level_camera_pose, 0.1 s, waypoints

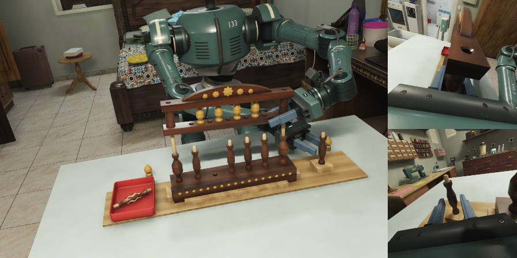R 300 553 891, 55 9 -83, -83 1 -55, 36. L 159 426 856, -95 28 -14, -15 0 99, 33. Base. Camera 623, -5 45 89, 99 11 0
R575638473555509417417501445036 L540606464405528486485500599033 B500500500

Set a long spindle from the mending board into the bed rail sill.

R577638470 L540606464406530486486500599000
